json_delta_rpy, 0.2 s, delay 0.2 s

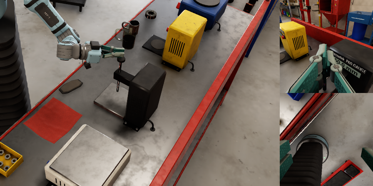R 552 -212 227, 0 0 -100, 0 -100 0, 120. L 331 570 314, -3 98 -19, 100 3 0, 0. Camera 1367 249 1259, -63 27 -73, 26 96 13

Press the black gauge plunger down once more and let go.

{"left": {"position": {"x": 0.3, "y": 0.3, "z": -20.4}}}
